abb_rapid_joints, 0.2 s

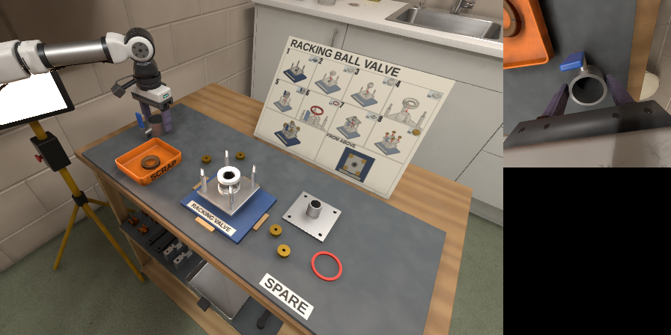R joints -63 92 86 106 87 93 139, 722 83 42, 0 0 -100, 3 100 0, 69. Torso joints 508. Camera 263 -472 504, 65 33 -69, 49 -87 5
MoveAbsJ [-62.7,91.9,86.0,105.7,87.0,93.3,138.8], vmax, fine, tool0;
g_MoveTo 68.9;
Set_torso [508.2];

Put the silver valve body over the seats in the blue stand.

g_MoveTo 48.9;
